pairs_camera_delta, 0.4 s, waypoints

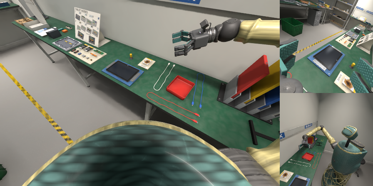R 178 -256 494, -94 10 33, 10 -83 54, 112. Base. Camera 547, 0 -58 -81

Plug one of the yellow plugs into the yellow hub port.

position x=-1 y=+0 z=-1 rotation rx=+0.1 ry=+0.1 rz=+0.0 | base forward=-39 left=+5 turn_left=-14.2
